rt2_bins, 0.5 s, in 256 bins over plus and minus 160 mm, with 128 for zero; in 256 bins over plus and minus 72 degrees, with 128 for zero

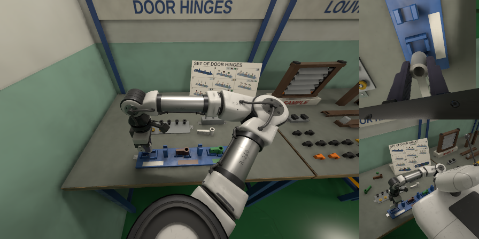R 544 116 88, 0 1 -100, -100 1 0, 23. Base. Camera 252 -4 519, 72 -3 -69, -4 -100 0

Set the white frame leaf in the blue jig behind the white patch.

0 127 122 110 129 128 128 219 128 128 128
